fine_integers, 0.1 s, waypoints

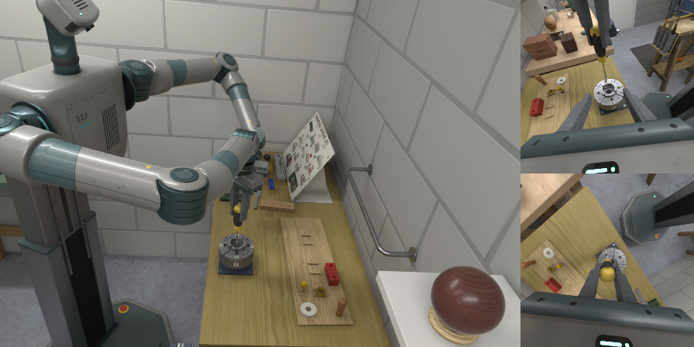R 500 147 261, -1 -1 -100, -93 36 0, 31. L 467 277 198, 17 -77 -61, -98 -22 0, 75. Camera 843 -751 1043, -25 80 -54, 93 35 8
50035,14664,26073,17684,-25859,18,3097,46735,27710,19753,18884,-15080,9229,7473

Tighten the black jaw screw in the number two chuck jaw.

50129,14622,25869,17664,-25870,24,2120,46796,27708,19731,18850,-15126,9268,7473
